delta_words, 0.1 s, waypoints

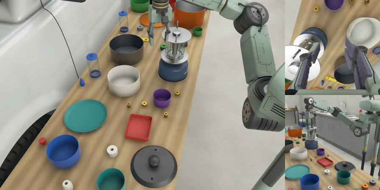R 63 578 905, -1 100 0, -98 -1 -20, 54. Base. Camera 847, -1 71 70, 100 1 0

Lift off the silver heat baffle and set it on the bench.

R right 80 up 25 away 90 tipaway 0 B500500500
